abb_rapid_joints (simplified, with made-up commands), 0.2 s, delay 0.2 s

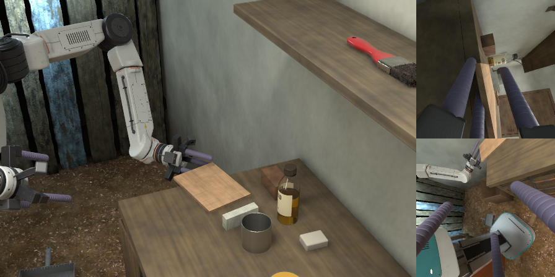R joints 132 80 50 137 118 50 -51, 421 -104 235, 9 80 -60, 97 -20 -11, 116. L joints 93 69 30 108 -87 75 42, 617 397 11, 99 -15 0, 0 0 100, 52. Torso joints 767. Camera 1154 -917 964, -33 79 -51, 93 36 -3
T_ROB_R: MoveAbsJ [132.4,80.2,49.8,137.1,118.4,49.6,-50.9], v10, fine, tool0;
T_ROB_R: g_MoveTo 116.0;
T_ROB_L: MoveAbsJ [92.9,69.1,29.9,108.3,-86.6,75.4,42.1], v10, fine, tool0;
T_ROB_L: g_MoveTo 51.5;
Set_torso [767.1];

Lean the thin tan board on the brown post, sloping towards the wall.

T_ROB_R: MoveAbsJ [132.3,80.1,49.9,137.1,118.4,49.5,-50.9], v10, fine, tool0;
T_ROB_L: MoveAbsJ [92.7,68.9,29.9,108.2,-86.7,75.7,42.2], v10, fine, tool0;
T_ROB_L: g_MoveTo 14.6;
